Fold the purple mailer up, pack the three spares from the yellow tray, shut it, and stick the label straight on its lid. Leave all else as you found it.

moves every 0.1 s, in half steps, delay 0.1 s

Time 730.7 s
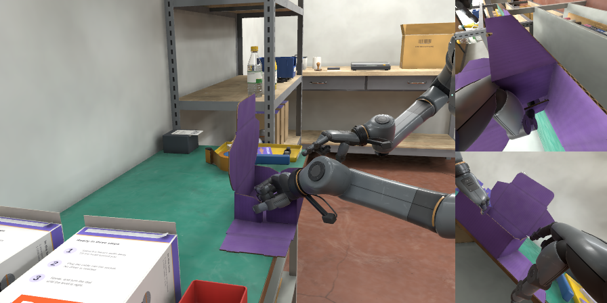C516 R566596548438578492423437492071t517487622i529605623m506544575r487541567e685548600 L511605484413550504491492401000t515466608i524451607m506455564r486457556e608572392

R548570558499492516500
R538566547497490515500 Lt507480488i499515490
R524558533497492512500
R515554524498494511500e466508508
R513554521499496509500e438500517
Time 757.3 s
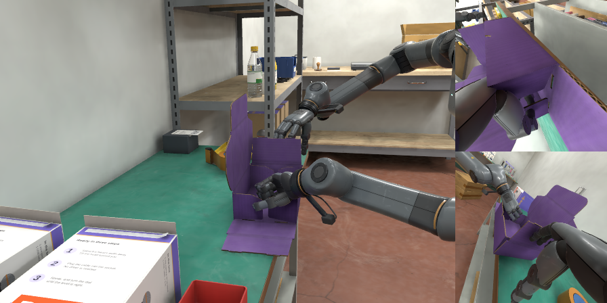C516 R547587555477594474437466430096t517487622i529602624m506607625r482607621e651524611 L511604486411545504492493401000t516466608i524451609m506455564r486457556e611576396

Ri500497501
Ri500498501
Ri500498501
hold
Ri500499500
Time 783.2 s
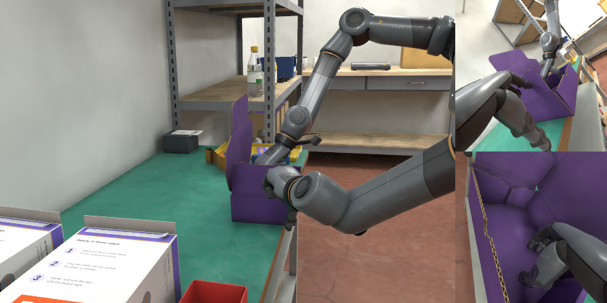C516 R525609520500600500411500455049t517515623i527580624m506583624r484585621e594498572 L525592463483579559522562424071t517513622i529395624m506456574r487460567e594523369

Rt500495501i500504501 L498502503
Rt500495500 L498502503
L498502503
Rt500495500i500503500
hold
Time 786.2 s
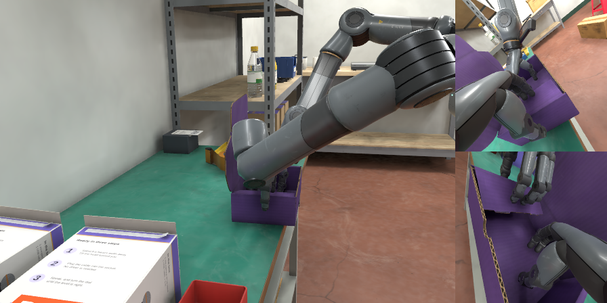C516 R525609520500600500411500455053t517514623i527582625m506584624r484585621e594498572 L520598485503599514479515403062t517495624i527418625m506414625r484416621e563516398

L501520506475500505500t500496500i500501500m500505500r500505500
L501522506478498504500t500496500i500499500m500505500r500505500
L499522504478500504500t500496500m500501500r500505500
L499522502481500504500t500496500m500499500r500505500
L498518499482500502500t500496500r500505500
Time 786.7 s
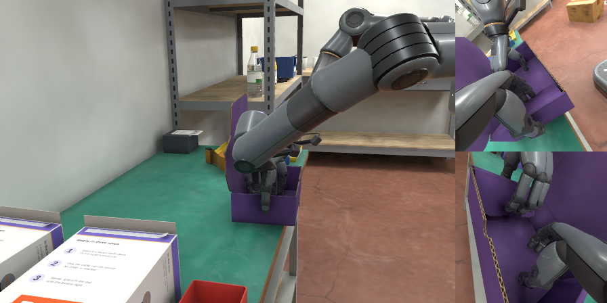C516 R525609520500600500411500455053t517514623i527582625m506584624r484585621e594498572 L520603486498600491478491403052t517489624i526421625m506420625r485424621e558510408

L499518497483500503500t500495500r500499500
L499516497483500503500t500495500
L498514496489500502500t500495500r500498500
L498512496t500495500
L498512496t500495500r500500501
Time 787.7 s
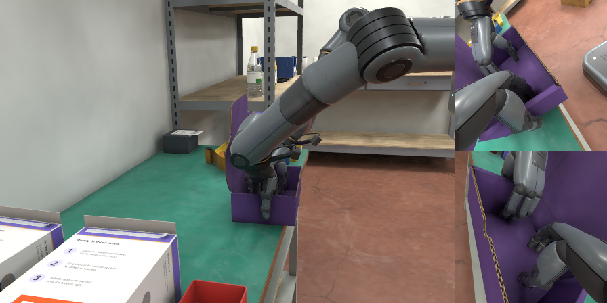C516 R525609520500600500411500455053t517514623i527582625m506584624r484585621e594498572 L520608484495598479479478405041t517477624i527420625m506419625r485423622e556509412

L499508497t500496499i500503500m500502500r500502499
Lt500492498i500506500m500503500
Lt501490498i499507499r500501500
Lr500501500
L498508499497500501500t501491498m500503499r500502500
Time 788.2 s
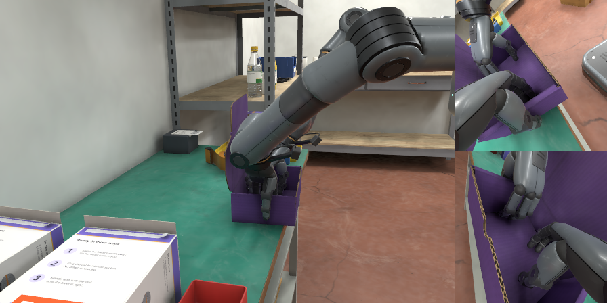C516 R525609520500600500411500455053t517514623i527582625m506584624r484585621e594498572 L520608484495597478479477405037t517475623i526422625m506421625r485424621e556508413

Lr500501500
Lr500501500
hold
Lt501485496i499508499m500503500r500502500
Lt503475492i499514498m500506499r500504500
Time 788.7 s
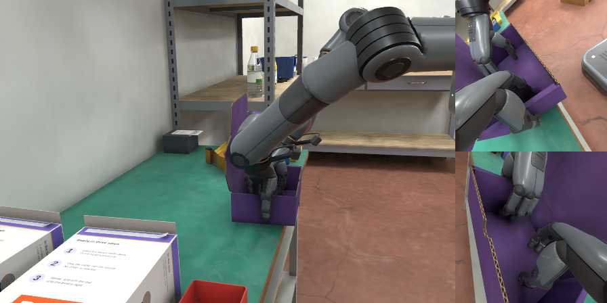C516 R525609520500600500411500455053t517514623i527582625m506584624r484585621e594498572 L520608483495597477479476405033t517473623i526424624m506423624r485425621e556508413

Lt503473491i499514498m500507499
Lt503473490i499514497r500504499
L501504506503500499500t503473490i499514497m500506499r500504499
L501502506508500498500r500504499
L501500506512500496500
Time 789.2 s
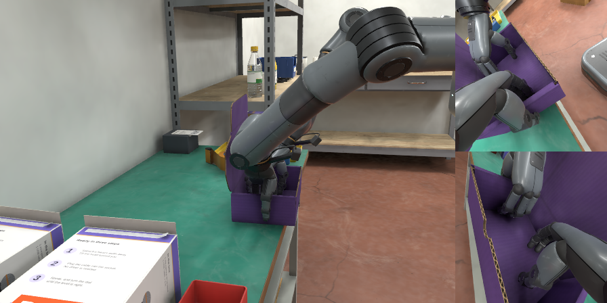C516 R525609520500600500411500455053t517514623i527582625m506584624r484585621e594498572 L520609482495597477479477405024t516469622i526429624m506428623r485428620e557508412

L500500507515500496500i499510497r500502500
L499500509515502496500r500503500
L500500507515502496500
L500498507514500497500
L500498507514500497500r500501500
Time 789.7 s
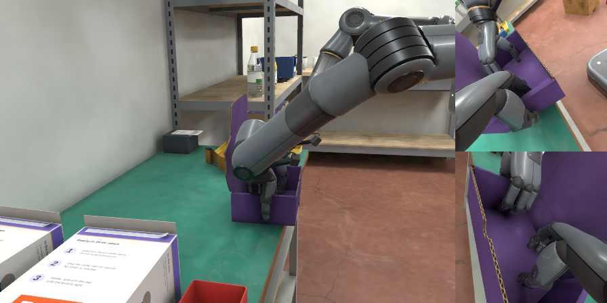C516 R525609520500600500411500455053t517513623i527582625m506584624r484585621e594498572 L519608482498599490479490403018t516466622i525433623m506430623r485431620e559513406

L498498506515500496500
L499498504517500497500t504478491
L499496502514500497500t504476491i499512498m500505499r500504499
L499496502511500498500i499512497
L499496504508502498500i499513497m500506499r500505499
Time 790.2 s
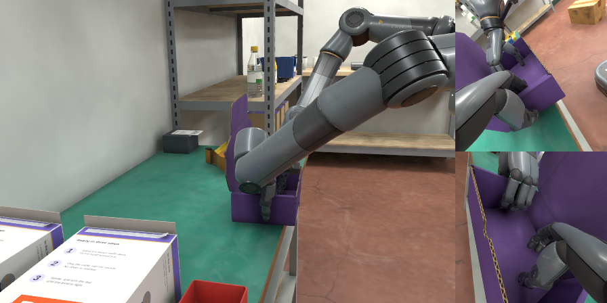C516 R525609520500600500411500455053t517513623i527582625m506584624r484585621e594498572 L519608481501600502479502402014t517463621i525433624m506431623r485431621e561517401

L500496507506502499500t504478491i499513496m500506498
Lt504478491r500504499
Lt504478491m500504499
Li499510497r500503499
Li499510497m500503500r500501500
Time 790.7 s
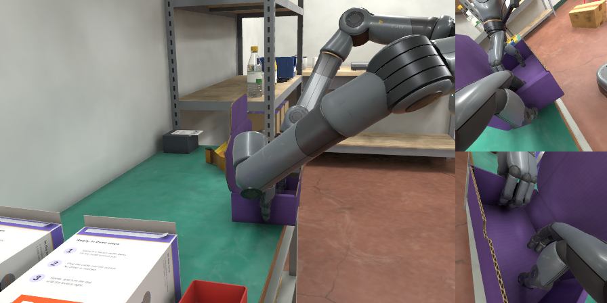C516 R525609520500600500411500455054t516513623i527582625m506584624r484585621e594498573 L519608480501600504478504402005t517459621i525438623m506436622r486436620e562518400

Lt503479491
R504512501 Lm500504499r500501500
R504508501 Li499511497r500502500
R504504501 L499498512t504478490
R504498501 Li499512496m500505498
R501496506 L498498511r500503499
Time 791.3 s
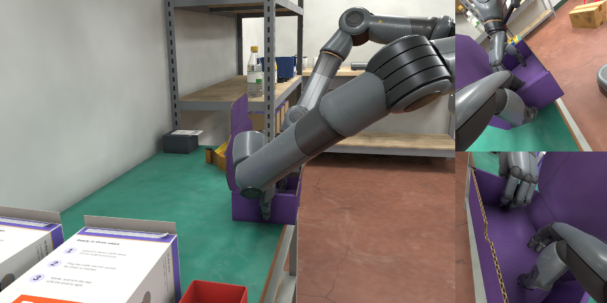C516 R525609520500600500411500455057t517510623i527583625m506584624r484585621e594498573 L519608481501600505478505403004t517458621i525438624m506437623r486436620e562518400

R498496513500502500500t500498500i500501500m500501500 L496498517i499513495m500506498
R497498522500504500500 L493498524500502500500t503479491
R498500528500504500500 L493500529500504500500
R499500531500504500500 L493500532500504500500
R499500526500504500500 L494500527500504500500
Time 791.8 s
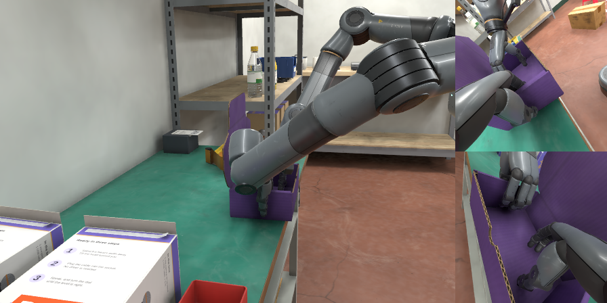C516 R525608525500600500410500457060t517509623i527585625m506585624r484585621e596498575 L518608487502600505476505403004t517457622i525438624m506437623r486436620e560519404

R499500516 L495500518
R500500507
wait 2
Lt503480491m500507497r500503499
hold
R501500498 L501498498
R503498499 L502498497
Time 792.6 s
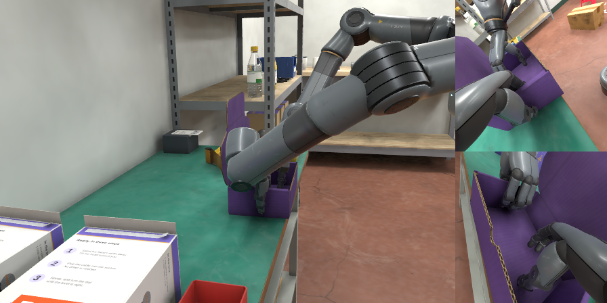C516 R525608528500600500409500458060t517508623i527585625m506585624r484585621e597498577 L517608490502600505475505403004t517457622i525437624m506437623r486436620e558520408

hold
hold
hold
B503500500
L500498500 B513500500
R498502499 B527500500
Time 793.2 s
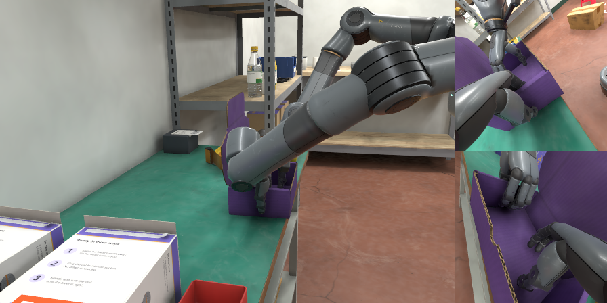C516 R525608528500600500409500458060t517508623i527585625m506585624r484585621e597498577 L517608490502600505475505403004t517457622i525437624m506437623r486436620e558520408

B540500499
B549500499
Lt503481491m500508496r500504499 B554500499
B553500500
B547500500
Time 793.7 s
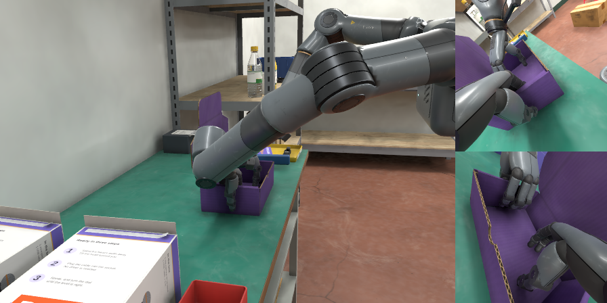C516 R501608536500600500409500459060t517508623i527585625m506585624r484585621e571498585 L493608497502600505475505403004t517457622i525438624m506437623r486436620e532520416

L503498499502500501500 B537500500
Li500512496 B524500500
hold
hold
hold
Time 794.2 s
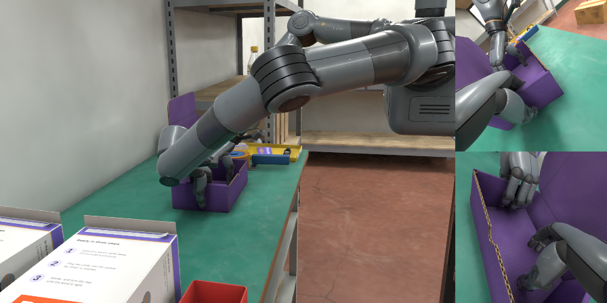C516 R487609540501600500409500459060t517508623i527585625m506585624r484585621e560498588 L479608502502600505474505404004t517457622i525437624m506437623r486436620e521520419

Lt502482492
hold
hold
hold
hold
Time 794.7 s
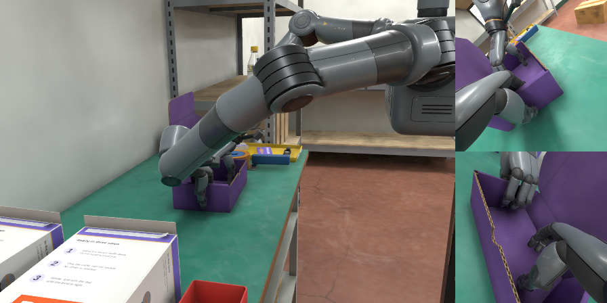C516 R488608540500600500409500459060t517508623i527585625m506585624r484585621e560498588 L480608501502600505474505403004t517457622i525437624m506437623r486437620e522520419

L502500504486498503500t501485494i500510497
L503504507471496507500t501490496i500507498m500506497r500502499
L502504508466494508500t501493498i500505499m500504498
L501506506468494508500t501495498i500503499m500502499r500501500
L501506503479498506500t500496498i500501499m500501500r500499500
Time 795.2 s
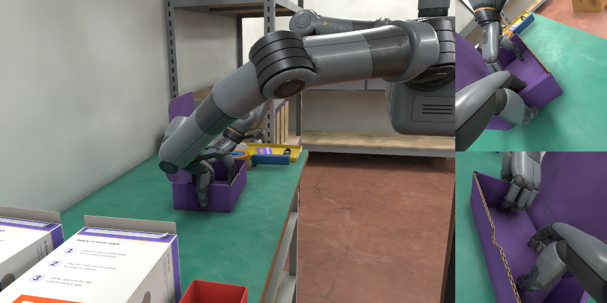C516 R488608539500600500409500459060t517508623i527585625m506585624r484585621e560498588 L481608502498599489477489403005t517459622i525438624m506438622r486438620e519514425

Lt500496499m500499501
Lt500497499i501500500r500499501
Lm500499501r500498501
Lt500498499
Li500501500r500499500
Lt500499500i500501500r500501500
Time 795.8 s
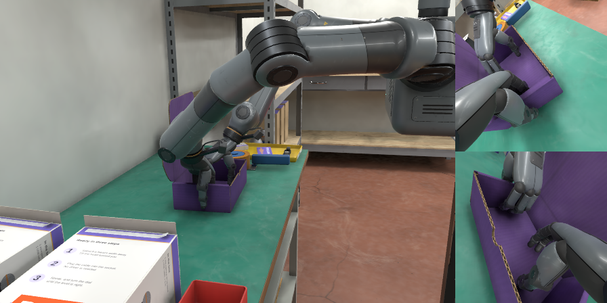C516 R488608539500600500409500459060t517508623i527585625m506585624r484585621e560498588 L480608502495598480478479405008t517461623i525437624m506436623r486435621e518511429

Lt500501500i500499500r500501500
Lm500499500r500499500
Lt500502500i500498500m500498500r500498500
Lt500503500i500497500m500497500r500497500
Lr500499500
Lr500501500
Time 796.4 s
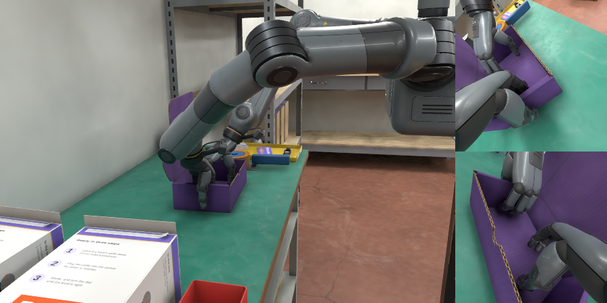C516 R488608540500600500409500459060t517508623i527585625m506585624r484585621e560498588 L480609502495598480478479405012t517463623i525435624m506434623r486434621e518511429

L500496500t500507500r500501500
R497506505 L502482501511500498500t500507501m500500501
R493510510 L503464502522500496500t500507501i500501501m500501501r500499500
R493512510 L503446499522500496500
R494516513m500500501 L499432497517502497500
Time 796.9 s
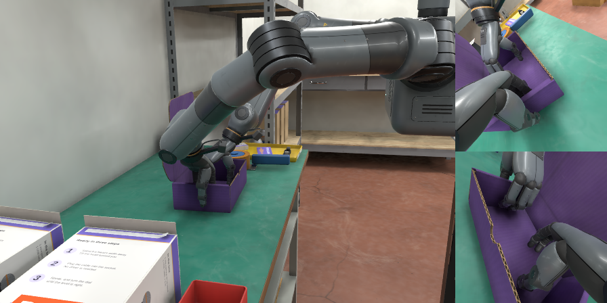C516 R487609540500600499409500458060t517508623i527584625m506585624r484585621e561499589 L481605502497599488478487403021t517470623i525433624m506433624r486434621e519511424

R495516511i500501500 L496426499514502497500
Rt499502500 L497432498512502496500
Rt498502500 L493460486
Ri500501500m500501501 L489492473
Rt497503500 L492514480501500498500
